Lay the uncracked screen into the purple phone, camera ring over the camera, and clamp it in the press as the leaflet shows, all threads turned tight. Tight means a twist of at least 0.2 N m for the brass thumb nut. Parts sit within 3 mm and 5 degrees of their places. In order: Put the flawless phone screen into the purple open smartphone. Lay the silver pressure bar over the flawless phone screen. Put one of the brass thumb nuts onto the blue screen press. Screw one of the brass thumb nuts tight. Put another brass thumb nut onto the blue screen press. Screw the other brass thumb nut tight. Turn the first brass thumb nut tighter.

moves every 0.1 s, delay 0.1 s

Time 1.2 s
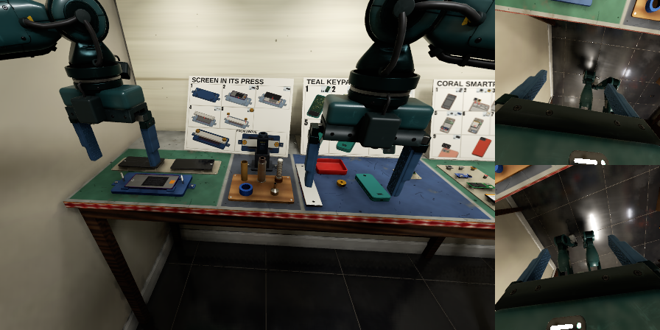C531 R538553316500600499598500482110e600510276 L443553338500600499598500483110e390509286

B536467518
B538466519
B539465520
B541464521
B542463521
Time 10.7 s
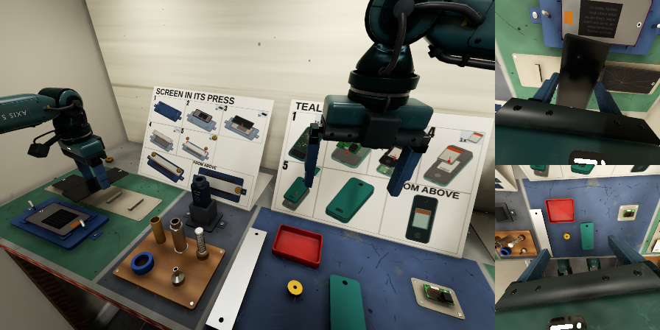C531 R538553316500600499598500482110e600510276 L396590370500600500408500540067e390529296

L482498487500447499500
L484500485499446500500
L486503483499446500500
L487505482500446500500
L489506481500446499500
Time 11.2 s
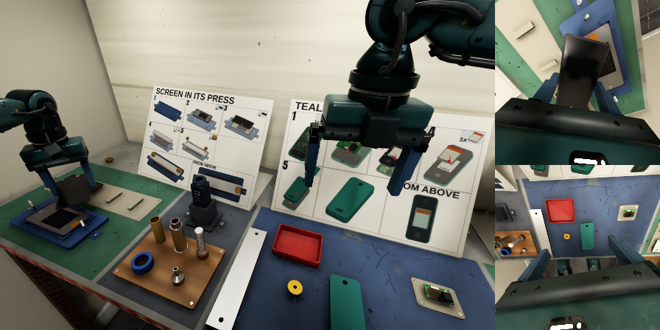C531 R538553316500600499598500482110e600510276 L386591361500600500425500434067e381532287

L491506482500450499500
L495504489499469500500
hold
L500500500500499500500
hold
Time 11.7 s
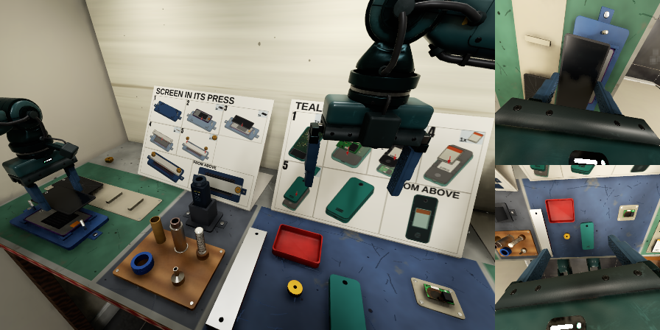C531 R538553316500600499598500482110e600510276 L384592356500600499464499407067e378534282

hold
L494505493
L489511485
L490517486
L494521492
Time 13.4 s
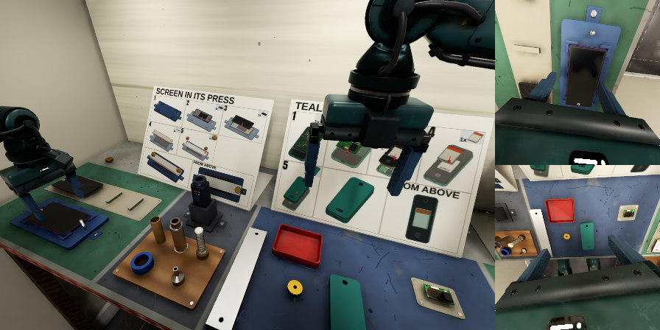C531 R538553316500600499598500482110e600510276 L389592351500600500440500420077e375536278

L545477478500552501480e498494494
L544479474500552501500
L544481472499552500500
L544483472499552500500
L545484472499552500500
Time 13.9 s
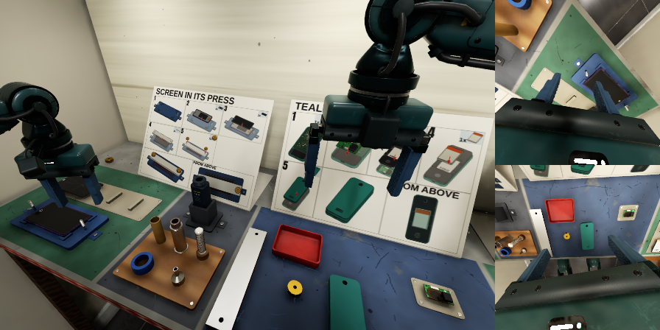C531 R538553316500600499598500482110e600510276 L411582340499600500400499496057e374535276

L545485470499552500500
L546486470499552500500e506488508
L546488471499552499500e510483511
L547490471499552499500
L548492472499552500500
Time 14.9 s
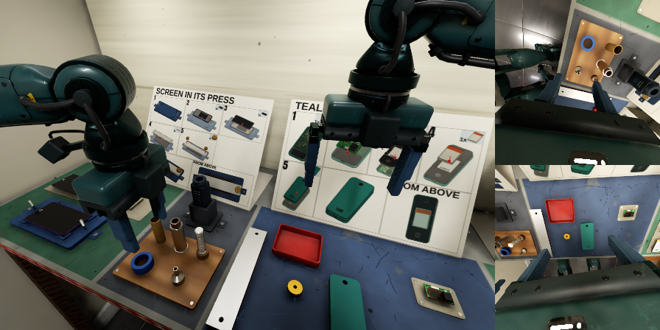C531 R538553316500600499598500482110e600510276 L462570310500600501538500593057e390518292

L551519489499551499500e546498534
L548526497499551499500e546507533
L542534506499552499500e541517530
L534539515499551499500e534524525
L524539519500546499500e523526518
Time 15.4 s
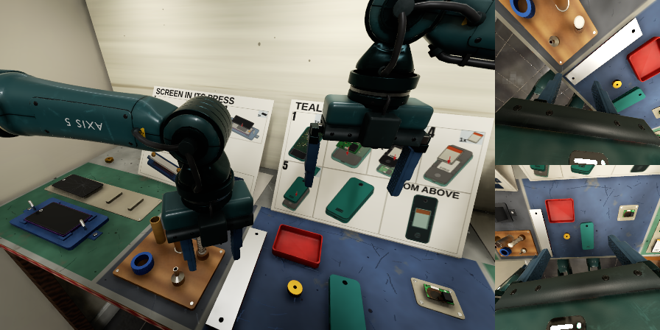C531 R538553316500600499598500482110e600510276 L488582306499600500598501519057e414519310

L516533519500538499500e515523512
L508520512500522499500
hold
hold
hold
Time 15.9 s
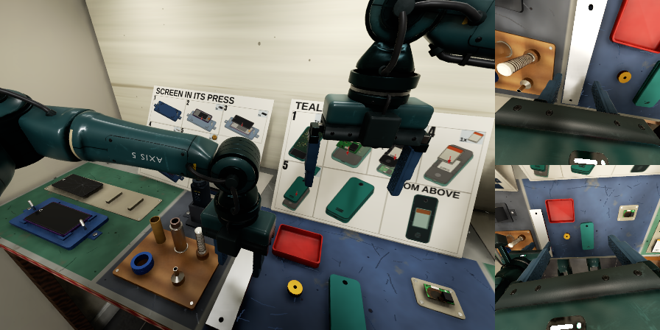C531 R538553316500600499598500482110e600510276 L495595313500600500593500464057e422528315

L500514502501498500500
L499527504
L499527503500498500500
L500519501
L500510500
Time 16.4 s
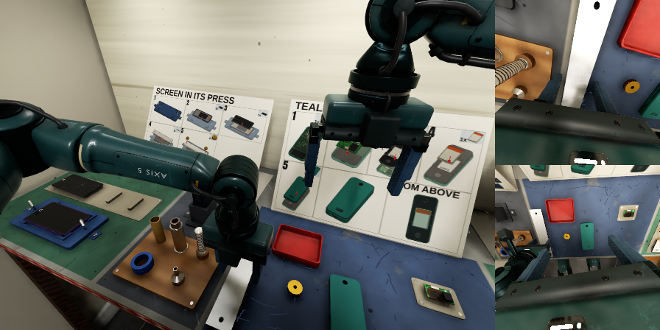C531 R538553316500600499598500482110e600510276 L495605314500600500594500467057e423533317

L500503500
hold
L500500500500500499476
hold
hold
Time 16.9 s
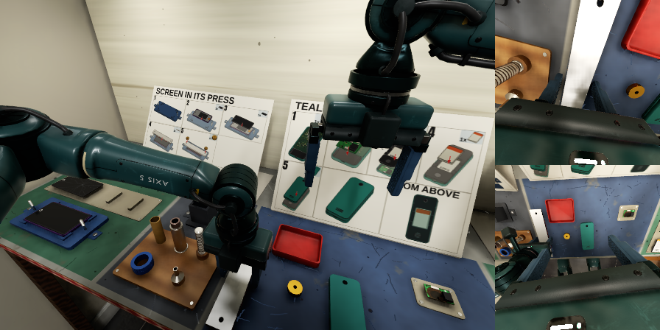C531 R538553316500600499598500482110e600510276 L495606314500600501594500467051e422534317

hold
hold
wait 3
L499485496500499500500
L496468491500494500500
L490455486500477500500e488473490
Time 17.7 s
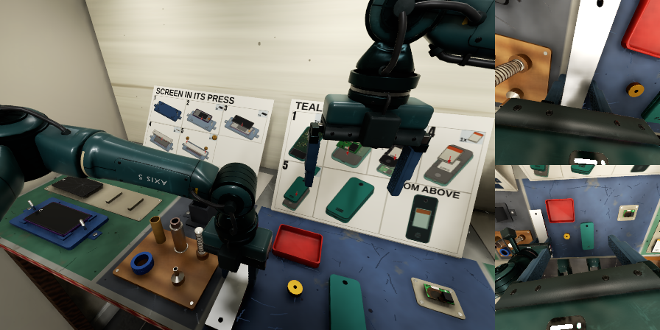C531 R538553316500600499598500482110e600510275 L495602312501600500595499469043e421530315

L484449483499461500500e483468485
L477448486499454500500e476468479
L471450490499452501500
L465454497500451500500
L459460505500452500500
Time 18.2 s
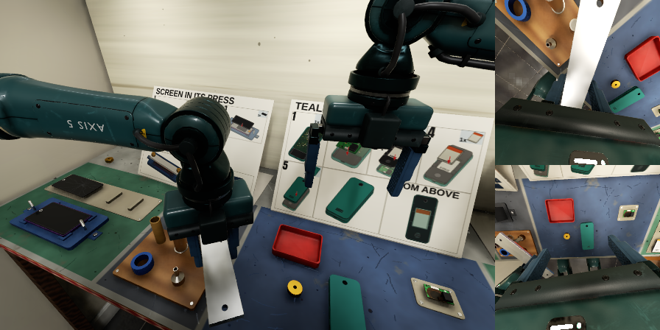C531 R538553316500600499598500482110e600510276 L485577306500600500594499535043e410517307

L453467513499452500500e460496467
L450474520500452500500e463503468
L449482525500452500500e467509471
L449489528500451501500e472512475
L449494530500451501500e478513479
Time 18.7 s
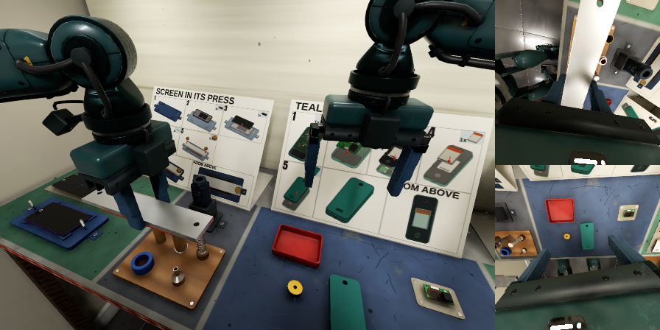C531 R538553316500600499598500482110e600510276 L457561315501600500520499598043e386519288

L449499532500452500500e482514482
L450503534500452500500
L450506535500451500500
L451509535500451500500
L451512534500452501500
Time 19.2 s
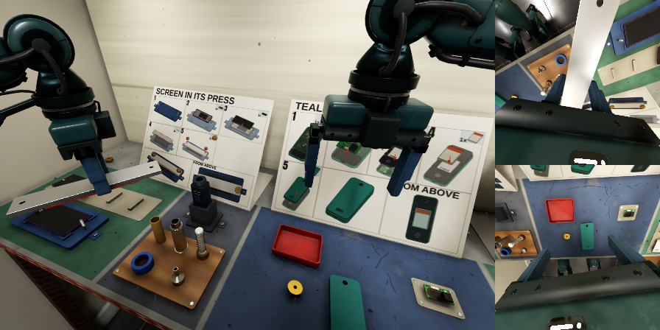C531 R538553316500600499598500482110e600510276 L433561331501600500441501581043e380525281

L452514534500452501500
L453516534500451500500e500502501
L453519533500451500500
L453520533500452501500
L453523532500452501500
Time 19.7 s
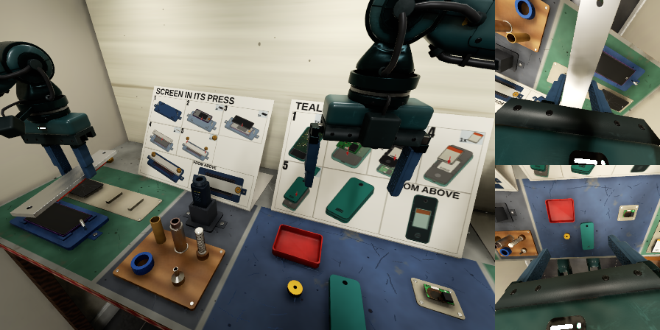C531 R538553316500600499598500482110e600510276 L405571351501600500400501492043e379529283

L453525530500452500500
L454528525500452500500
L456531520500453501500e509505514
L463530508500459501500e503507506
L472526497500467501500e497507497
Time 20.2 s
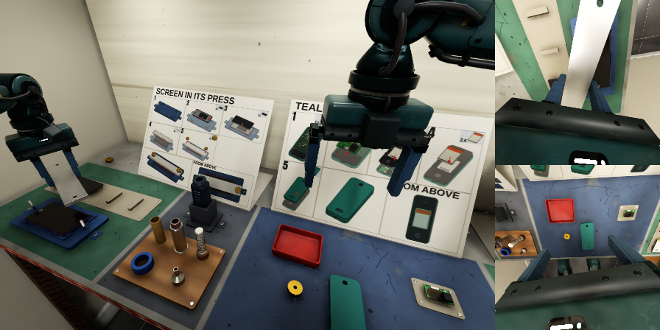C531 R538553316500600499598500482110e600510276 L382584364501600500437501422043e383531289

L484516495500481501500e496506495
L495504498500494500500e498503497
hold
L499499500500500500500
hold
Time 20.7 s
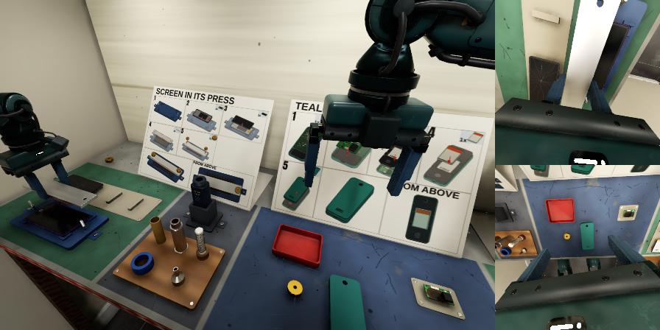C531 R538553316500600499598500482110e600510276 L375591362500600500464500407043e382533288

L501500498
L502501487
L502504475
L502508475
L502510482
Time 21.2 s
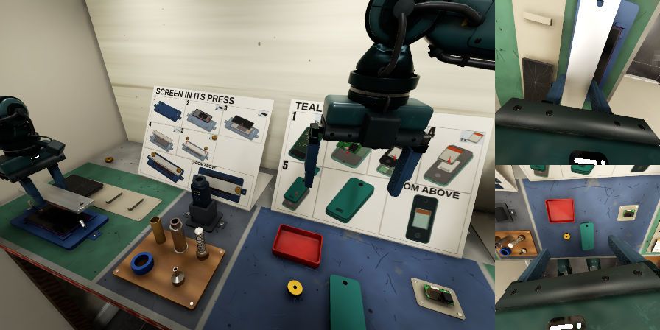C531 R538553316500600499598500482110e600510276 L375592357500600501464500407043e378535282

L501506491
hold
L500499499
hold
L500500500
L500502500
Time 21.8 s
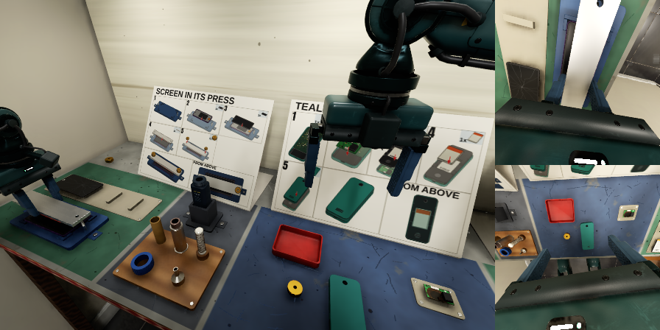C531 R538553316500600499598500482110e600510276 L376595352500600500464500407043e375537277

L500504500
L500505500
L501505500
L500505500
L499506500
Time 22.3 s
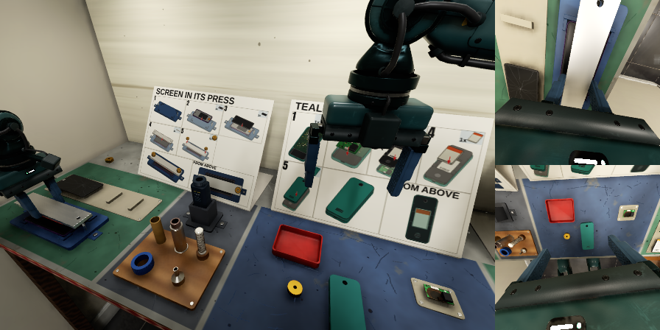C531 R538553316500600499598500482110e600510276 L376597352501600500464501407043e375538278

L499505500
L499505500
L499505500
L499506500
L499506500
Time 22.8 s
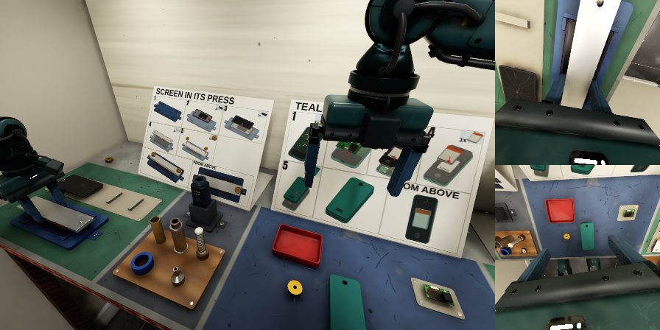C531 R538553316500600499598500482110e600510276 L376601352501600500464500407043e375538278

L499505500
hold
L499502500500500501500
hold
hold
L500500500
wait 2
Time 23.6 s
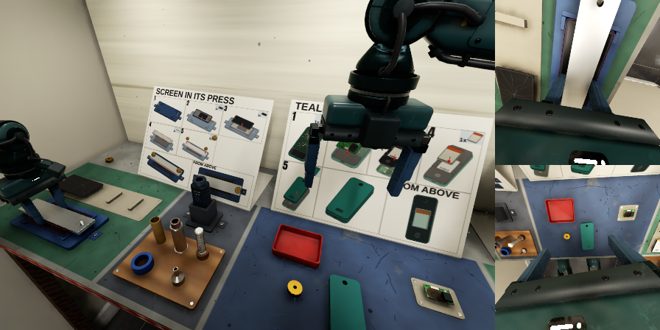C531 R538553316500600499598500482110e600510276 L376602352501600500465500406043e375539278

hold
hold
L500500500500500500500
L499500500500500501511
hold
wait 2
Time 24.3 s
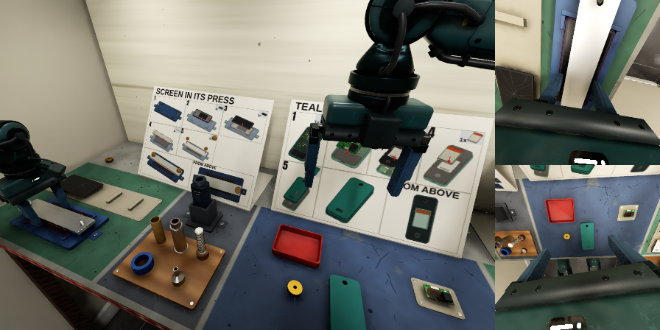C531 R538553316500600499598500482110e600510276 L376602352500600500465500406054e375539278

L505494499
L512481496501502500500
L525472493500507500500
L541471490500514500500
L551473491500520500500
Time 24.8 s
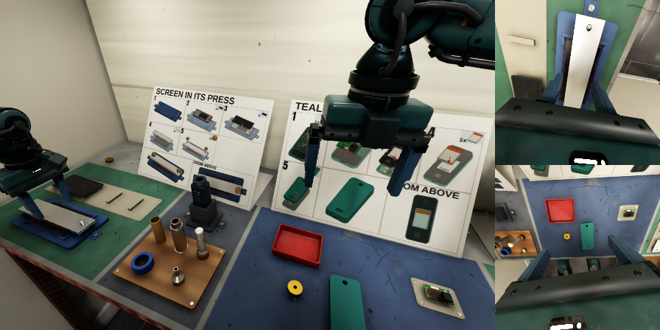C531 R538553316500600499598500482110e600510276 L384593350500600500458500409054e374538276

L555475493499522500500
L557476496499522500487
L557478499499522500500e513481518
L557480500499522500500
L558480501500521500500
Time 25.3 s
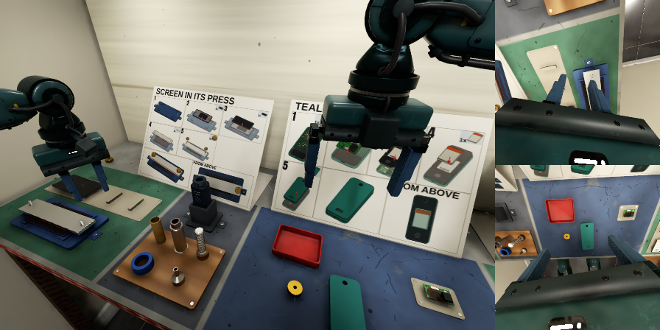C531 R538553316500600499598500482110e600510276 L415580347499600500424499434041e378532281

L553481501500519499500
L545483500500517499500
L530488500500512500500
L513495500
L502499500500501499500
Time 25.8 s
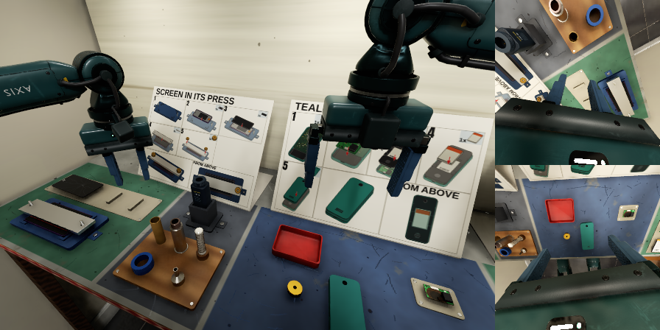C531 R538553316500600499598500482110e600510276 L438571348499600501408499460041e388523293

hold
hold
B496499498
B486498491
B471496482
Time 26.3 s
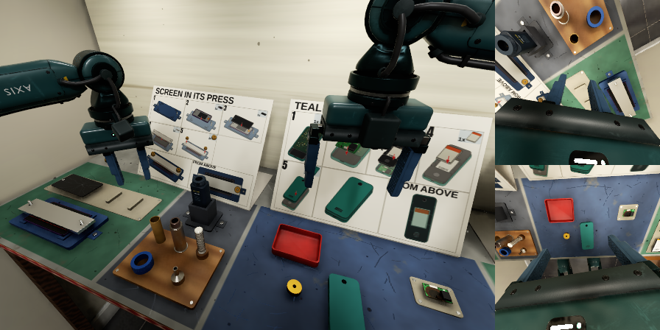C532 R538553316500600499598500482110e600510275 L438572348500600500408500460041e388524292

B457494474
B448493468
B445493465
L500500500 B446493466
B452494470
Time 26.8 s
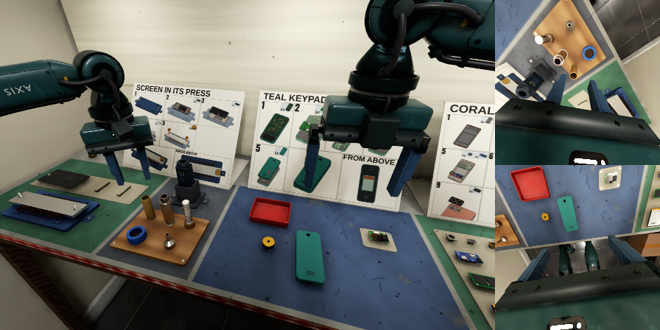C531 R538553316500600499598500482110e600510280 L438571348500600500408500460041e387524294

B462495476
B475497485
B490499494
hold
L500501502499500500500
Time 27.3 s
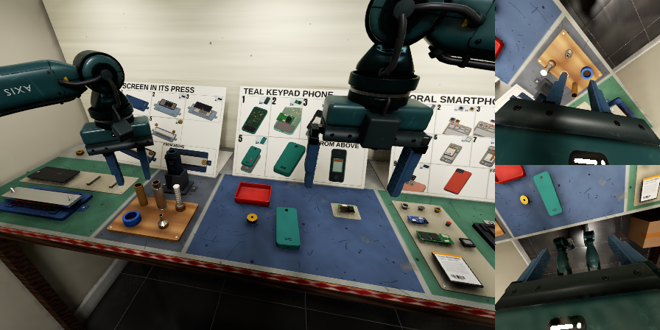C531 R538553316500600499598500482110e600510276 L438571348500600501408500460041e388524293

L500500500
hold
hold
hold
L516501497500505500500
L533504495500511500500
